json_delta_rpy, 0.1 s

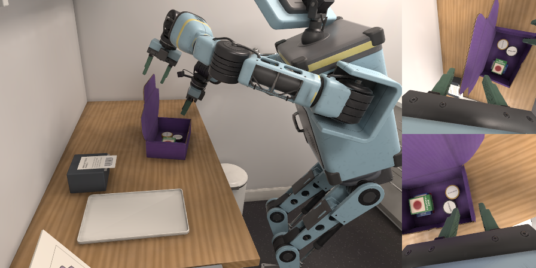R 545 -175 914, 42 0 -91, 1 -100 0, 42. L 645 -45 1097, 42 0 -91, -91 0 -42, 60. Base. Camera 417 1021 1409, 4 -89 -45, -100 -6 4

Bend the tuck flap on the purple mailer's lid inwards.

{"right": {"position": {"x": 1.3, "y": -0.6, "z": -10.0}, "grip": 0.32}, "left": {"position": {"x": 4.3, "y": 0.1, "z": -5.6}, "rotation": {"roll": -0.1, "pitch": 0.5, "yaw": -0.1}, "grip": 0.44}}
